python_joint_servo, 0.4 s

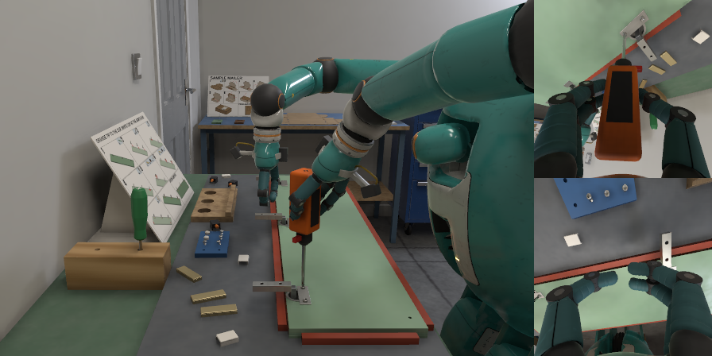R joints 91 53 -78 98 -89 82 -16, 478 -142 116, 0 0 -100, -18 -98 0, 12, tips 0 -15 129, 12 14 130, -12 15 130. L joints 103 76 -91 136 -109 48 137, 415 106 191, 38 -38 -84, 70 72 -1, 35, tips 0 25 144, 12 -28 146, -12 -27 146. Torso joints 472. Base. Camera 498 859 461, -2 -96 -27, -100 2 1
right.servo_j([1.587, 0.932, -1.359, 1.710, -1.558, 1.436, -0.283])
right.gripper.move(0.012)
right.move_thumb(0.000, -0.015, 0.129)
right.move_index(0.012, 0.014, 0.130)
right.move_middle(-0.012, 0.015, 0.130)
left.servo_j([1.803, 1.330, -1.580, 2.367, -1.898, 0.844, 2.397])
left.gripper.move(0.035)
left.move_thumb(0.000, 0.025, 0.144)
left.move_index(0.012, -0.028, 0.146)
left.move_middle(-0.012, -0.027, 0.146)
torso.move(0.472)
base.move(0.000, 0.000, 0.000)

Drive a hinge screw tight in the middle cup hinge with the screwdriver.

right.servo_j([1.600, 0.916, -1.351, 1.632, -1.544, 1.451, -0.162])
right.move_thumb(0.000, -0.016, 0.129)
left.servo_j([1.807, 1.331, -1.577, 2.366, -1.879, 0.849, 2.381])
left.gripper.move(0.020)
left.move_thumb(0.000, -0.004, 0.132)
left.move_index(0.012, 0.001, 0.136)
left.move_middle(-0.012, 0.000, 0.135)
